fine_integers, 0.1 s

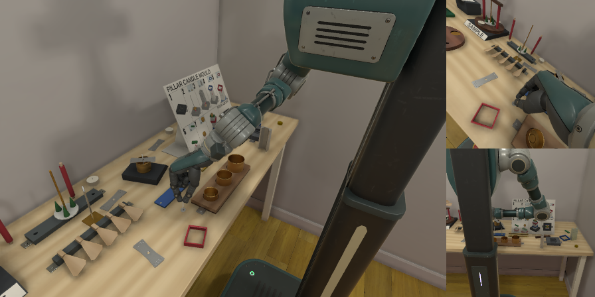R 289 112 74, -6 25 -97, 95 31 2, 0, tips 15 40 124, 16 54 125, 6 44 70, -10 41 62, -21 40 56. Base. Camera 0 478 530, 38 -75 -55, -87 -48 5
28892,11245,7418,-17122,-23797,-2553,0,1488,4006,12447,1640,5373,12538,646,4355,7012,-990,4103,6229,-2141,3960,5608,0,0,0

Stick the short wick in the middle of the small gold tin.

27497,6140,8179,-16814,-23826,-2809,0,1533,4310,12372,1734,5028,12420,643,4353,7013,-999,4074,6231,-2080,3929,5646,0,3,0
